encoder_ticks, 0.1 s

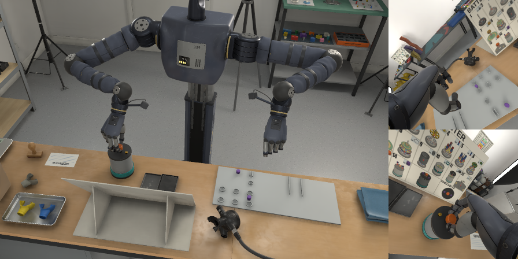R joints 58 53 -72 125 35 -82 74, 493 -189 145, 0 1 -100, 100 -8 0, 21, tips 14 28 124, 24 63 125, 6 63 126, -9 41 59, -21 40 54. L joints 99 93 -100 128 66 -60 41, 441 378 235, 0 0 -100, -100 1 0, 15, tips 17 -26 107, 17 -68 108, 6 -43 74, -10 -41 66, -22 -39 60. Torso joints 834. Base. Camera 1375 335 1112, -73 -18 -66, -26 96 3
2710,2654,1224,3469,2441,1116,2892,21,14,28,124,24,63,125,6,63,126,-9,41,59,-21,40,54,3177,3108,913,3506,2801,1360,2513,15,17,-26,107,17,-68,108,6,-43,74,-10,-41,66,-22,-39,60,834,0,0,2048

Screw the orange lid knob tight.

2702,2586,1234,3458,2405,952,3046,6,14,31,123,23,60,125,6,61,125,-9,41,59,-21,40,54,3177,3110,914,3509,2801,1359,2513,15,17,-26,107,17,-68,108,6,-43,74,-10,-41,66,-22,-39,60,834,0,0,2048
